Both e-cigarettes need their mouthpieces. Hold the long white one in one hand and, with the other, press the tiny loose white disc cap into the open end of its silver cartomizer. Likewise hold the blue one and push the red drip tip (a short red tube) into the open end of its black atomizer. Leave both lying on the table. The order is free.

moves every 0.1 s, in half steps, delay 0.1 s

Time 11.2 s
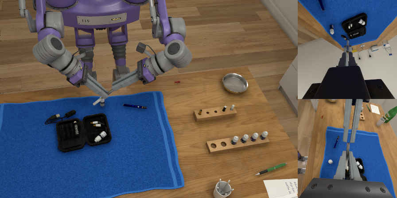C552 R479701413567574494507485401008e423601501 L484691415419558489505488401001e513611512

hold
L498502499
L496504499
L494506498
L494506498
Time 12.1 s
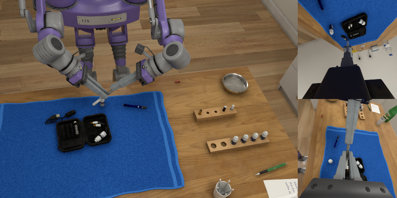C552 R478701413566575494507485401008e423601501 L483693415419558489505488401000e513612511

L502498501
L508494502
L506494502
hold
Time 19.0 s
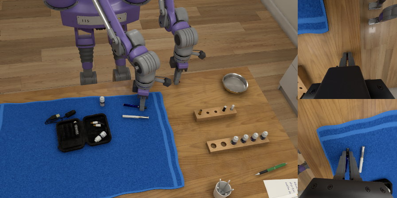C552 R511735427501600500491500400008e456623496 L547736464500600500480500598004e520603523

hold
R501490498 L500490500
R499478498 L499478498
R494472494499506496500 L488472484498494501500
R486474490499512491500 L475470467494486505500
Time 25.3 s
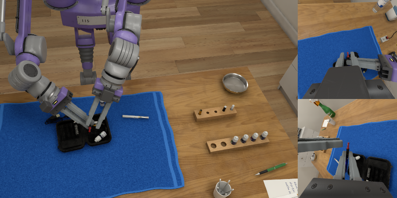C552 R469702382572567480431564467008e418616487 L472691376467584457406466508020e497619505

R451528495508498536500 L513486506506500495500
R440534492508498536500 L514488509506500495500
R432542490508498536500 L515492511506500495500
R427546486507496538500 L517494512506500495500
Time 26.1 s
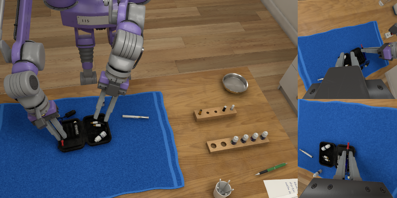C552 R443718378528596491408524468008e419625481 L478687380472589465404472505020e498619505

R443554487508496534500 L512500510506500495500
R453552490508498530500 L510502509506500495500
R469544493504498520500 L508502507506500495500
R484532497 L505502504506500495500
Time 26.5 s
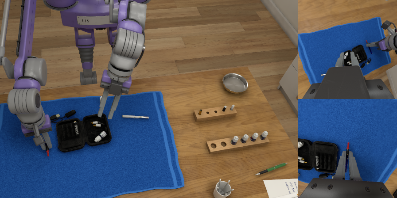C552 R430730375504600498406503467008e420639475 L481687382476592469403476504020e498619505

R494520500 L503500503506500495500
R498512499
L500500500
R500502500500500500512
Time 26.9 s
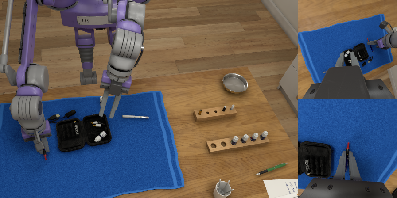C552 R428735374500600499406500466008e420642474 L482687382478594472402478503020e498621504

hold
hold
hold
hold
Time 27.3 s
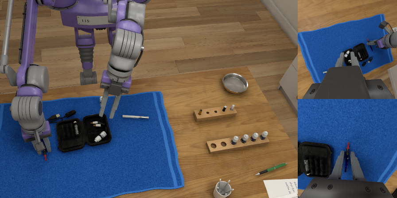C552 R428735374500600499406500466020e420643474 L481687382478594472402478503020e498621503

hold
R500486500
R500470500
R500454500
R500442500
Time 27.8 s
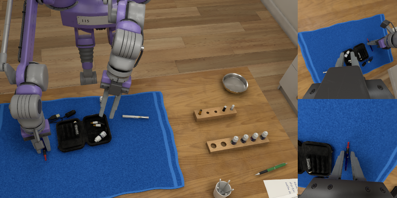C552 R428732374500600499406500466020e420641474 L481687382478594472402478503020e498621504

R500432500
R500428500
R500442500
R500462500
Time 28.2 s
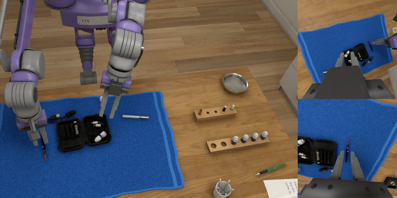C552 R428718374500600499406500466020e420634477 L481687382478594472402478503020e498621504

R500482500
hold
hold
hold
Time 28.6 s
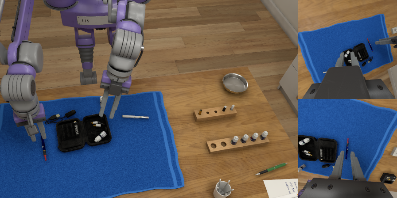C552 R428713374500600499406500466020e420633477 L481687382478594472402478503020e498621504

hold
hold
hold
hold
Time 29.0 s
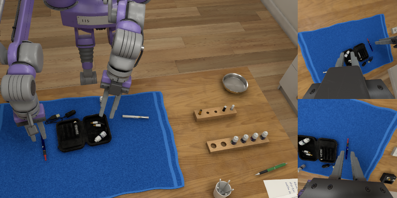C552 R428713374500600499406500466020e420633477 L481687382478594472402478503020e498621504

hold
hold
hold
hold
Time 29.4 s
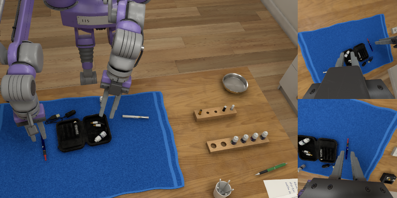C552 R428713374500600499406500466020e420633477 L481687382478594472402478503020e498621504

done
